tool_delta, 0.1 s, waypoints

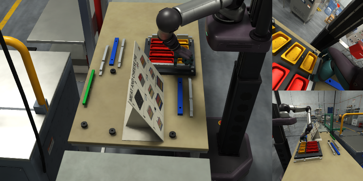R 228 1157 1388, -2 100 0, 100 2 -10, 45, tips 15 3 125, 14 83 125, 6 45 63, -10 43 56, -22 42 51. Base. Camera 2058, -2 70 72, 100 3 0

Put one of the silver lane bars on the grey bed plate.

R500499501501500499485t501524498i503477497m500500500r500499500l501499501 B500501500
